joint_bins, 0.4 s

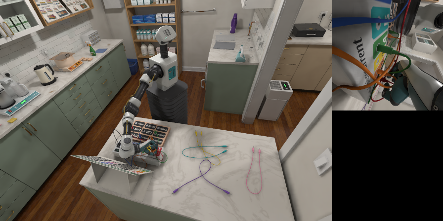R joints 26 63 51 122 -105 -164, 426 -520 971, 77 44 -47, -50 87 0, 5, tips 17 32 107, 18 62 108, 7 43 74, -10 40 66, -21 39 59. Torso joints 366. Base. Camera 957 -833 1898, -57 46 -68, 69 72 -9

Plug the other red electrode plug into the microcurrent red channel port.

139 120 142 118 133 150 14 128 128 128 128 128 128 128 128 128 128 128 128 128 128 128 128 128 128 128
